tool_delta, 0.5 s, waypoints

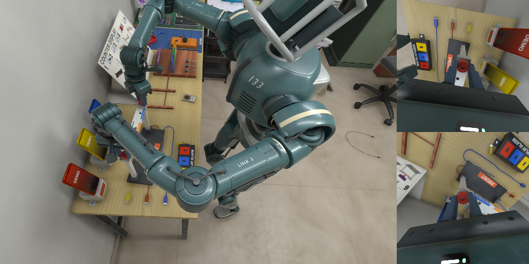R -184 690 586, -1 100 -1, 64 0 -77, 25. L -211 690 347, 0 100 -2, -99 0 12, 25. Base. Camera 906, 5 84 54, 100 -6 0

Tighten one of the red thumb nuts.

R500500502500499637475 L500501500501500638475 B500500500
